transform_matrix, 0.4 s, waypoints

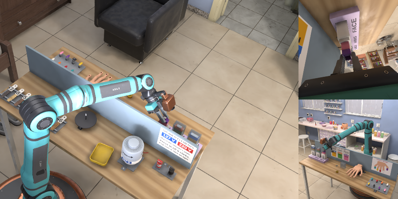R 625 -367 141, 0 -69 -72, 100 -1 0, 21. Base. Camera -483 -758 1583, 61 27 -75, 53 -84 13
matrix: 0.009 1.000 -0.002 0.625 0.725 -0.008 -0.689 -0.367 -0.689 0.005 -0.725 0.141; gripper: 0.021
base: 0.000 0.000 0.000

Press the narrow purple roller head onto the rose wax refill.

matrix: 0.004 1.000 -0.008 0.625 0.730 -0.008 -0.683 -0.366 -0.683 -0.003 -0.730 0.145; gripper: 0.012
